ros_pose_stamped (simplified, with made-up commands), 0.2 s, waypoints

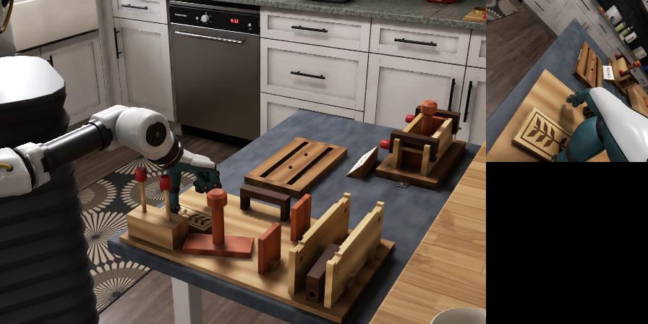R 320 -302 40, 7 -11 -99, 90 43 2, 96, tips 15 -12 123, 24 106 124, 6 107 125, -10 40 66, -21 39 60. Base. Camera -92 -1276 638, 43 79 -43, 88 -48 -1
pose: {position: {x: 0.3196, y: -0.3015, z: 0.0395}, orientation: {x: 0.535, y: 0.842, z: -0.028, w: 0.061}}
gripper: {position: 0.0960}
thumb: {thumb_x: 0.0150, thumb_y: -0.0121, thumb_z: 0.1230}
index: {index_x: 0.0237, index_y: 0.1057, index_z: 0.1243}
middle: {middle_x: 0.0060, middle_y: 0.1066, middle_z: 0.1254}
ring: {ring_x: -0.0101, ring_y: 0.0400, ring_z: 0.0664}
little: {little_x: -0.0214, little_y: 0.0389, little_z: 0.0596}
base: {forward: 0.0000, left: 0.0000, turn_left: 0.000}

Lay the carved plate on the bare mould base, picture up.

pose: {position: {x: 0.3195, y: -0.3015, z: 0.0335}, orientation: {x: 0.535, y: 0.842, z: -0.026, w: 0.058}}
thumb: {thumb_x: 0.0149, thumb_y: -0.0123, thumb_z: 0.1235}
index: {index_x: 0.0236, index_y: 0.1058, index_z: 0.1245}
middle: {middle_x: 0.0060, middle_y: 0.1068, middle_z: 0.1253}
ring: {ring_x: -0.0102, ring_y: 0.0402, ring_z: 0.0663}
little: {little_x: -0.0208, little_y: 0.0394, little_z: 0.0594}
base: {forward: 0.0005, left: 0.0003, turn_left: -0.001}
